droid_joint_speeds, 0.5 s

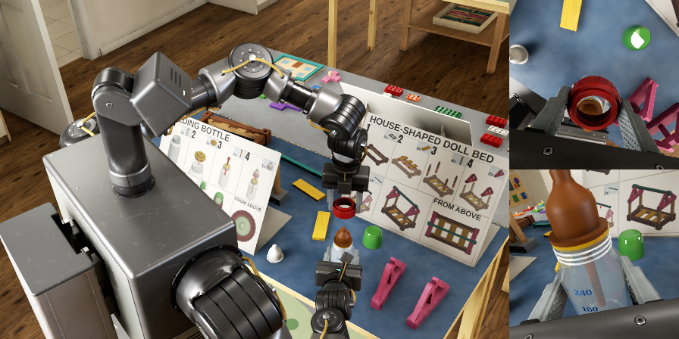R joints 12 8 -40 83 -5 -9 -167, 566 21 72, 74 65 -19, 66 -75 0, 59. L joints 99 1 -121 70 -62 19 23, 597 54 196, 0 0 -100, 67 -75 0, 57. Torso joints 794. Base. Camera -191 -753 1197, 43 66 -61, 81 -58 -6

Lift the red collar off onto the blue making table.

[0.00, 0.00, 0.00, -0.01, 0.00, 0.01, 0.00, 0.59, -0.14, -0.04, -0.20, -0.24, 0.18, 0.06, -0.84, 0.59, 0.002, 0.000, 0.000, 0.000]
